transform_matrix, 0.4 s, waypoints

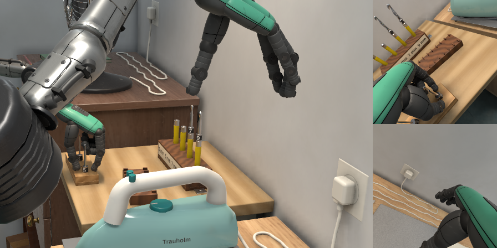R 596 -156 1140, 0 0 -100, 100 0 0, 96, tips 15 -12 123, 21 106 124, 4 106 125, -13 107 122, -28 104 102. L 427 345 839, -2 -10 -100, -98 22 0, 11, tips 15 -28 125, 15 -65 126, 6 -44 74, -10 -40 66, -21 -39 59. Base. Camera 369 -830 1311, 22 93 -30, 97 -22 4
right matrix: 0.000 1.000 -0.001 0.596 1.000 0.000 0.000 -0.156 0.000 -0.001 -1.000 1.140; gripper: 0.096; thumb: 0.015 -0.012 0.123; index: 0.021 0.106 0.124; middle: 0.004 0.106 0.125; ring: -0.013 0.107 0.122; little: -0.028 0.104 0.102
left matrix: -0.217 -0.976 -0.021 0.427 -0.971 0.218 -0.097 0.345 0.100 -0.001 -0.995 0.839; gripper: 0.011; thumb: 0.015 -0.028 0.125; index: 0.015 -0.065 0.126; middle: 0.006 -0.044 0.074; ring: -0.010 -0.040 0.066; little: -0.021 -0.039 0.059
base: 0.000 0.000 0.000

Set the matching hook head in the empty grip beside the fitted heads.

right matrix: 0.000 1.000 0.000 0.596 1.000 0.000 0.000 -0.156 0.000 0.000 -1.000 1.141
left matrix: -0.217 -0.976 -0.020 0.426 -0.971 0.218 -0.097 0.345 0.099 -0.002 -0.995 0.838; gripper: 0.008; thumb: 0.015 -0.032 0.125; index: 0.015 -0.062 0.126; little: -0.021 -0.039 0.060
